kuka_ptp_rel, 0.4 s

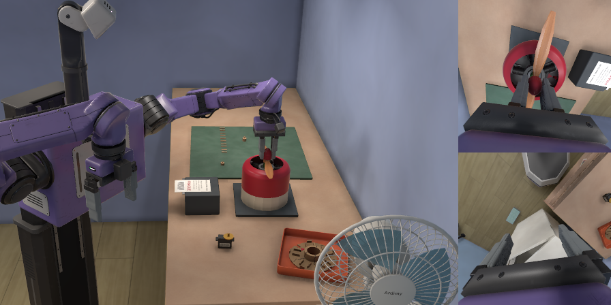R joints 152 53 63 116 -7 -121 98, 374 -200 1137, 0 0 -100, 0 100 0, 94. L joints 141 106 58 117 -34 -146 -156, 356 482 978, 0 0 -100, -76 -65 0, 27. Torso joints 699. Base. Camera 1163 -921 1803, -50 74 -45, 82 58 3

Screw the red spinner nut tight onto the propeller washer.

R: PTP_REL {A1 0.04, A2 0.12, A3 -0.03, A4 0.06, A5 0.00, A6 -0.05, A7 0.00}
L: PTP_REL {A1 -0.27, A2 0.02, A3 0.29, A4 0.35, A5 0.02, A6 0.15, A7 1.01}
L: GRIP(21.1)
